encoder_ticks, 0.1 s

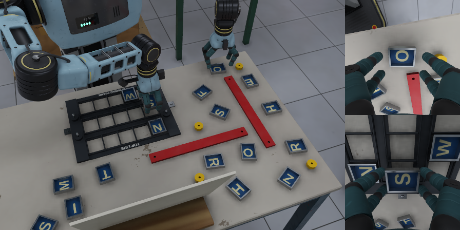R joints 90 7 -104 108 -94 77 113, 315 55 49, 0 0 -100, -98 20 0, 55, tips 19 -35 131, 19 36 131, -19 36 131, -19 -36 131. L joints 106 112 -123 140 73 -84 -81, 271 368 47, 0 0 -100, 38 93 0, 66, tips 19 41 131, 19 -41 131, -19 -41 131, -19 41 131. Torso joints 709. Base. Camera 993 -259 900, -54 32 -78, 51 86 0
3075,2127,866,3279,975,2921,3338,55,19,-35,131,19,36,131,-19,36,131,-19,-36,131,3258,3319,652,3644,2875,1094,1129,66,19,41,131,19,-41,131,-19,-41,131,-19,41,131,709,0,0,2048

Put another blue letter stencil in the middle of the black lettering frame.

3055,2122,843,3269,949,2901,3339,40,19,-32,130,19,31,131,-19,32,131,-19,-32,131,3232,3304,615,3629,2837,1146,1138,66,19,41,131,19,-41,131,-19,-41,131,-19,41,131,709,0,0,2048
